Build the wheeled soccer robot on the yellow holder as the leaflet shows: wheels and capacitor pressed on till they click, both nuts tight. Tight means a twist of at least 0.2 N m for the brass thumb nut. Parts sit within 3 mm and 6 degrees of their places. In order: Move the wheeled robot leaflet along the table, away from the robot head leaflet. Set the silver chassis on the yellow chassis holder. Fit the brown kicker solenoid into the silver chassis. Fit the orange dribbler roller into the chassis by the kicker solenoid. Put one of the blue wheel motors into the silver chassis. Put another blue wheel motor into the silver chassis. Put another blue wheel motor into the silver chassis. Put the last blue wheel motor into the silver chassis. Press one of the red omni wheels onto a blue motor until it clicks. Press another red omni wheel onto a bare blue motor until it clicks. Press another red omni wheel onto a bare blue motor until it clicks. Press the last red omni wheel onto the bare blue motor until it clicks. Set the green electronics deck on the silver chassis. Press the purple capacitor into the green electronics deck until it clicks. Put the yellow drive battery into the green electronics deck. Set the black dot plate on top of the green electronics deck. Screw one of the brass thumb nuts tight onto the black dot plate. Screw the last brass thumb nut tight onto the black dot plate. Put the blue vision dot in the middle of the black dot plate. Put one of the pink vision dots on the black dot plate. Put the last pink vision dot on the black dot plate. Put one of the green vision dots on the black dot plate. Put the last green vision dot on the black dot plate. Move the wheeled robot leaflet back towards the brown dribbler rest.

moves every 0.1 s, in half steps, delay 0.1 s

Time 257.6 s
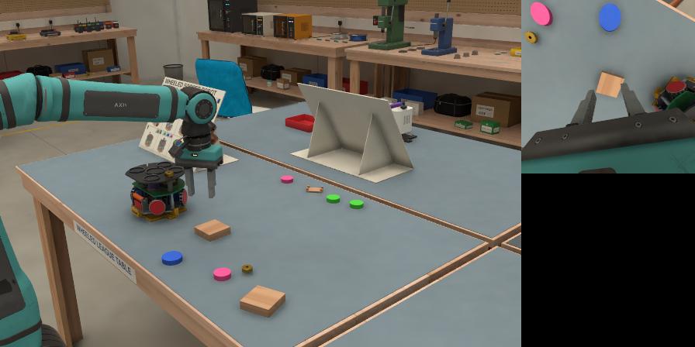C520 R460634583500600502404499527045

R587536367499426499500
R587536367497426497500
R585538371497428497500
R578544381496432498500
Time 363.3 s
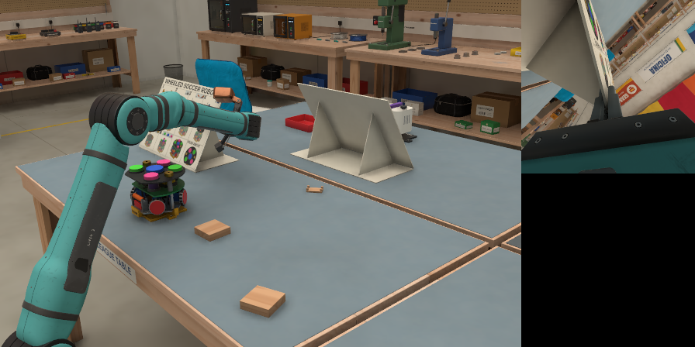C520 R446628740432515572432450446003

R502450493
R514420471
R531406442
R553420406506500503500
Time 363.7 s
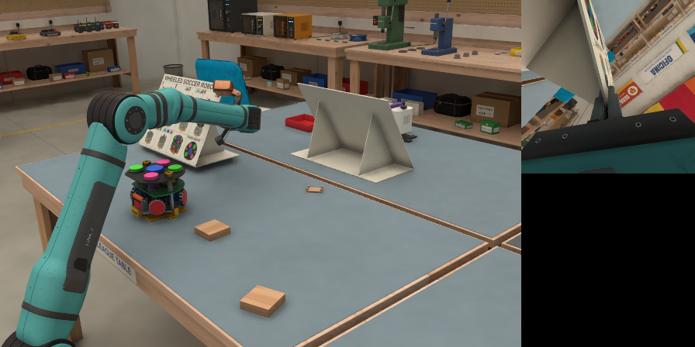C520 R447621738432517571432450447003

R568446381
R576472366
R579486361
R579494361
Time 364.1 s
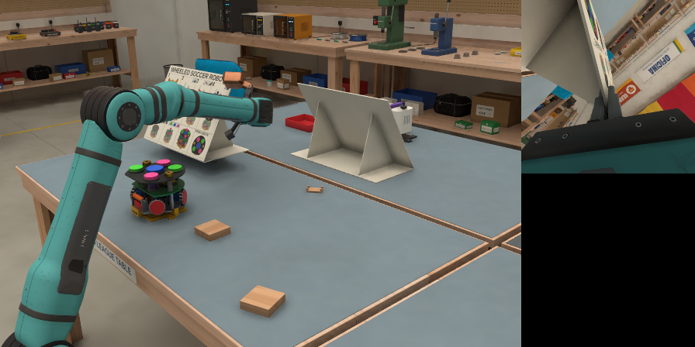C520 R458613719432516572432450446003

R577500362
R570508377
R557518397
R537514434
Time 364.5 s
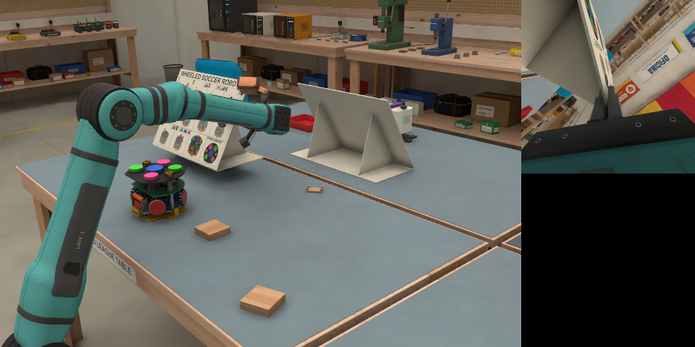C520 R469614698432516572432450446003

R517508465
hold
hold
hold
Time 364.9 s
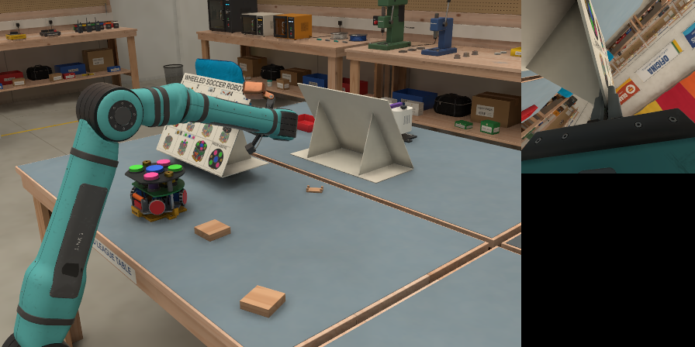C520 R473616692432516572432450447003

hold
B500496500
R500496497506500503500 B501485500
R502494496 B502470500
B502455500
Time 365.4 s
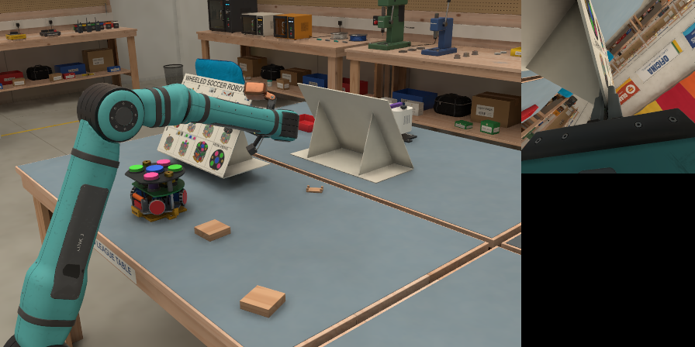C520 R475616689432516572432450446003

B503445501
B503441501
B503443500
B502450500
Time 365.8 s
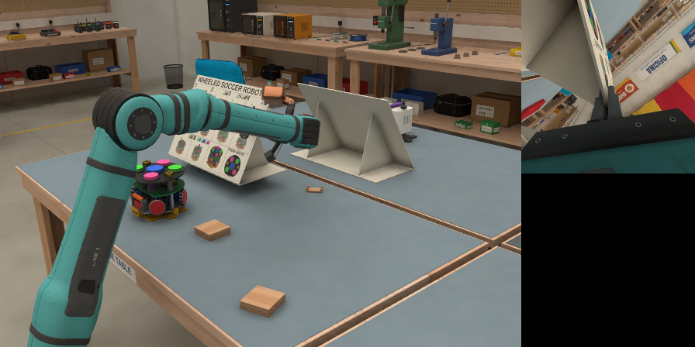C520 R489616671432515572432450446003

B502461500
B501475500
hold
hold
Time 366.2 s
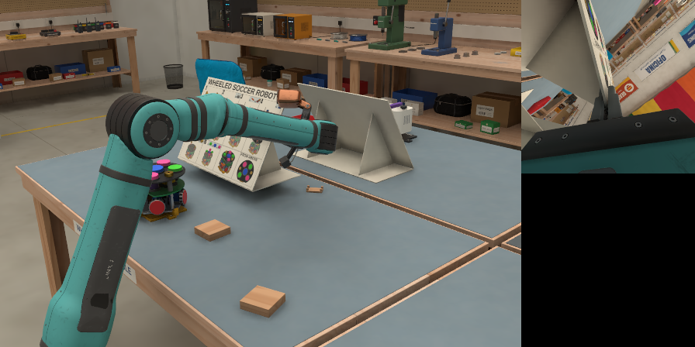C520 R497616659432515572432450446003

hold
hold
hold
R511496476
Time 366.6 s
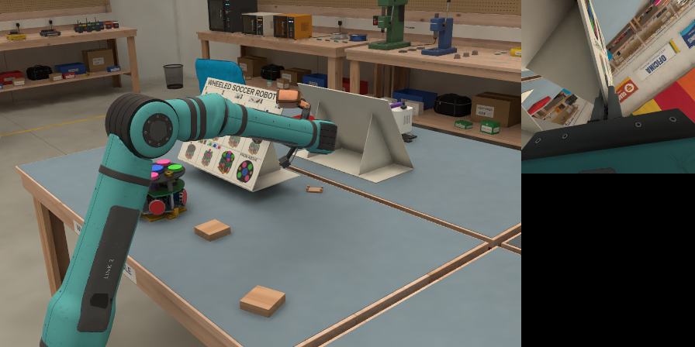C520 R497616660432515572432450446003

R526498452
R548498413
R565498384
R577498365503502503500
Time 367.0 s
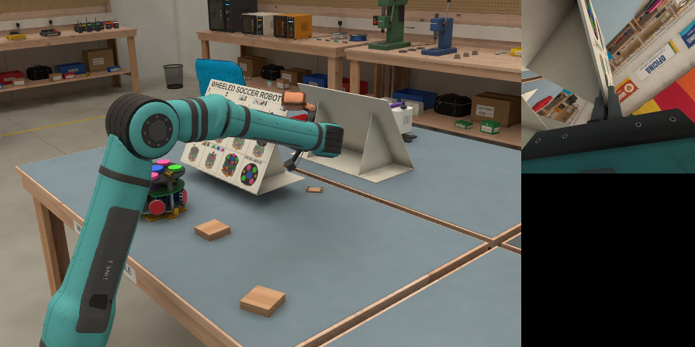C520 R502616651432515572432450446003

R582498355
R583498354
R582504355
R573518372
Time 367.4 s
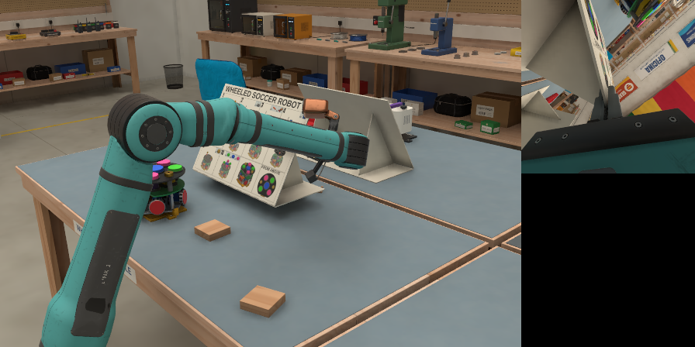C520 R514617628432515572432450446003

R559534395
R537544431
R519544464
R505530487
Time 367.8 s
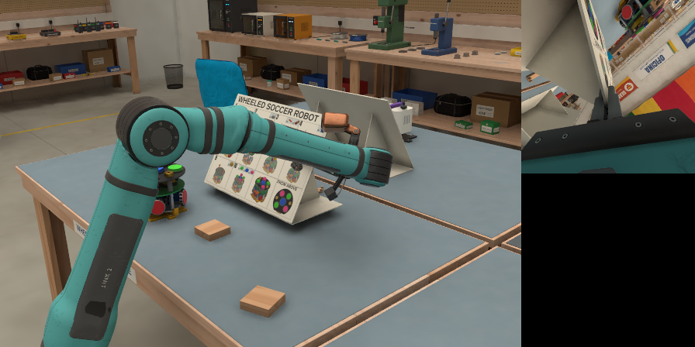C520 R524623612432515572432450446003

hold
hold
hold
hold
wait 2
